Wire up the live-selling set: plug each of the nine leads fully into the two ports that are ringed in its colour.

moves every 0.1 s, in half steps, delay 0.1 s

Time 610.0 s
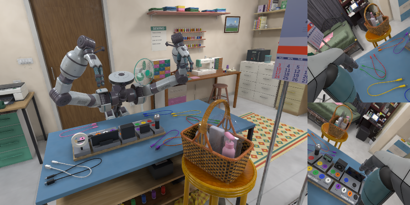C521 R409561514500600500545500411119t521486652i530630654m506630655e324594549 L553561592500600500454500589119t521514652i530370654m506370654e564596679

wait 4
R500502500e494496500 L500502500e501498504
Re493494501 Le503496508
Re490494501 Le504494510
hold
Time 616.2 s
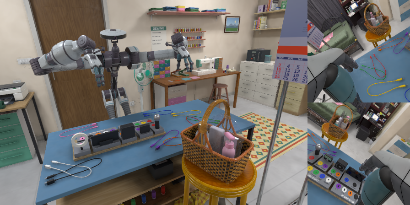C521 R409561514500600499545499411119t521486652i530630654m506630655e290542569 L553561592500600500454500589119t521514652i530370654m506370654e565542722

R499464501e508498497 L499464501497500500500e499512487
R499444501499500499500e511488497 L499446501e496510482
R499436501e513480499 L499438501e494504475
R499438501e513472501 L499440501e493494476
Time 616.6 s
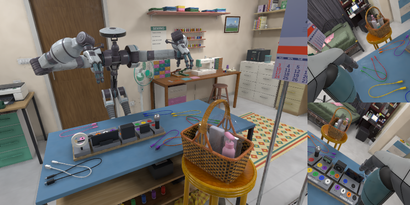C521 R409554515500600499545499411119t521486652i530630654m506630655e292541568 L553555592500600499454501589119t521514652i530370654m506370654e564544720

R500446500e510466504 L500446500e492484483
R500456500e506462508 L500454500e489480489
R500454500e504460510 L500454500e489480489
R500460500e504466510 L500462500e486488486
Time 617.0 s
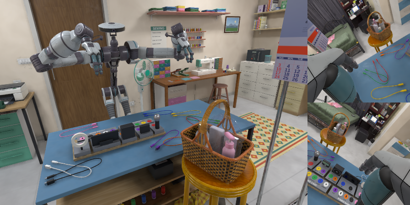C521 R409543515501600499545499411119t521486652i530630654m506630655e294534569 L553543592500600499454501589119t521514652i530370654m506370654e563541716

R501476499e506472511 L501478499e484496487
R503500497501500501500e504486510 L501500496503500500500e483510489
R501512496 L501512496e489516489
hold
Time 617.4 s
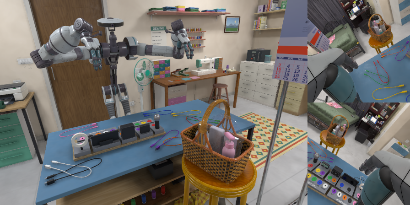C521 R409537515500600499545499411119t521486652i530630654m506630655e295528571 L553537592500600499454501589119t521514652i530370654m506370654e559540714

hold
hold
hold
R500496503
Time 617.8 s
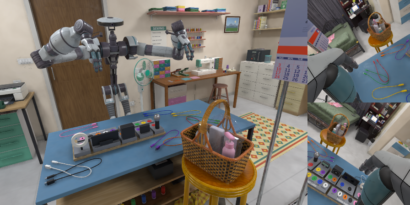C521 R409539514500600500545500411119t521486652i530630654m506630655e295529571 L553539592500600500454500589119t521514652i530370654m506370654e559542713

Li498500500m500512500
Li495500500m500542491
Li493500499m501567464
Li494500499m502559446
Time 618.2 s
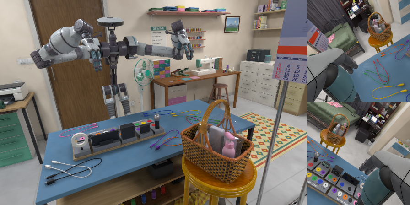C521 R409539514500600500545500411119t521486652i530630654m506630655e295529571 L553539592500600500454500589115t521514652i528371654m506386654e559542713

Lm501532454
Lm501509473
hold
Lm501500495
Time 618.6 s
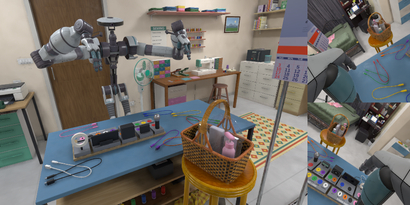C521 R409539515500600499545500411119t521486652i530630654m506630655e295529571 L553539592500600500454500589086t521514652i522371653m508445596e559542713

hold
hold
Ri498500500m500484500
Ri495500500m500452488
Ri493500499m502431459
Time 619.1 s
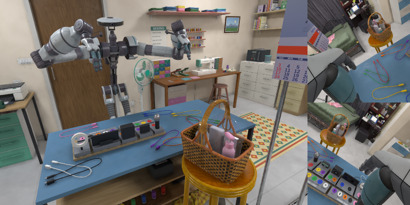C521 R409539514500600499545500411119t521486652i530630654m506627655e295529571 L553539592500600500454500589086t521514652i522371653m509445593e559542713

Ri494500499m503444442
Rm503473453
hold
Rm500499493
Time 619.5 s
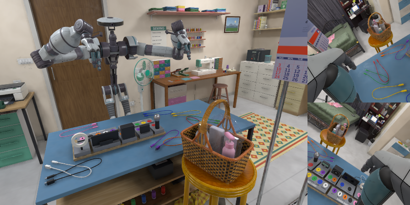C521 R409539514500600499545500411085t521486652i522629653m508555600e295529571 L553539592500600500454500589086t521514652i522371653m509445593e559542713

hold
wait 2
R501500501501500499500
R504504504504502496500
R506506508507502493500
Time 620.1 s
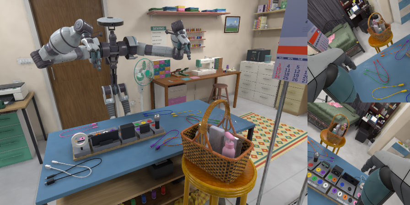C521 R409539515500600500545500411085t521486652i522629653m508554593e295529571 L553539592500600500454500589086t521514652i522371653m509445593e559542713

R510508513510500490500
R513510516511500489500
R516514518514502486500e493506504
R518514524518502482500e487506507
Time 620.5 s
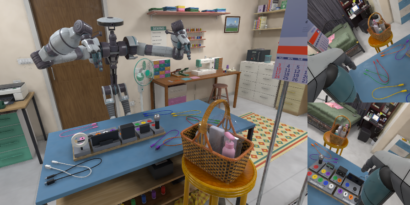C521 R411540517506600506545502411085t521486652i522629653m508554593e294531571 L553539592500600500454500589086t521514652i522371653m509445593e559542713

R520510528521504479500e486508508
R521510533526504477500e487512507
R524508535528506475500e486512508
R525508537533506473500e486514508
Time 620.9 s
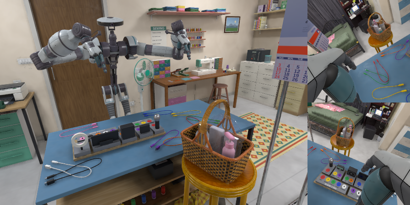C521 R416543523520596519543509410085t521486652i522629653m508554593e292532573 L553539592500600500454500589086t521514652i522371653m509445593e559541713

R525502540535508470500e483514511
R524498541541510468500e479516513
R524492541545512466500e477518514
R523484540548512466500e482518513
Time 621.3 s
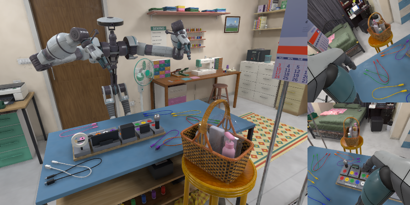C521 R423543533542580543541525412085t521486652i522629653m508554593e288536576 L553539592500600500454500589086t521514652i522371653m509445593e559542713

R521476538551514466500e475516517
R518470535555518465500e475516517
R515466530561520465500e473518518
R510458521564520465500e475518520
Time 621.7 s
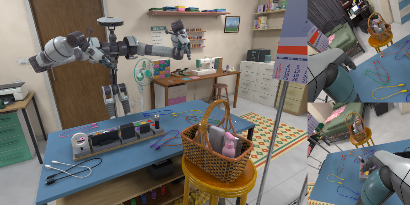C521 R427537541561553559540543419085t521486652i522629653m508554593e284538578 L553539592500600500454500589086t521514652i522371653m509445593e559542713

R504448513568520463500e473516521
R499446504572522465500e473516521
R494448492576524466500e472518523
R487444479579524466500e472514523
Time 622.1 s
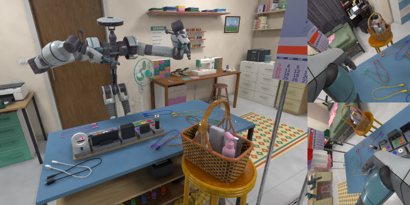C521 R429526544578507563543566439085t521486652i522629653m508554593e279541582 L553539592500600500454500589086t521514652i522371653m509445593e559542713

R480446466582524466500e473512524
R472454455586524468500e472512525
R465456442588524469500e472510525
R458468432591524469500e472510525
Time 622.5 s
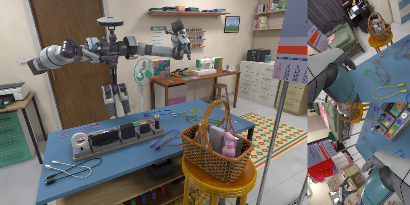C521 R426513537582458538553581474085t521486652i522629653m508554593e273544586 L553539592500600500454500589086t521514652i522371653m509445593e559541713

R452478424593524469500e472508525
R446492418595522471500e470504527
R442508414595522471500e473504527
R438520412595522471500e473504527
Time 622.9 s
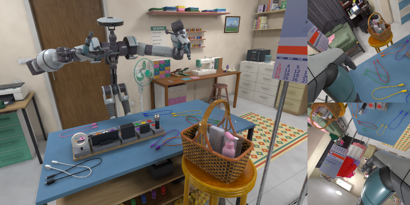C521 R416506520573433488568571515085t521486652i522629653m508554593e268545591 L553539592500600500454500589086t521514652i522371653m509445593e559542713

R435534415596522469500e473502527
R434552419596520469500
R432562426596520469500
R431572433595520471500
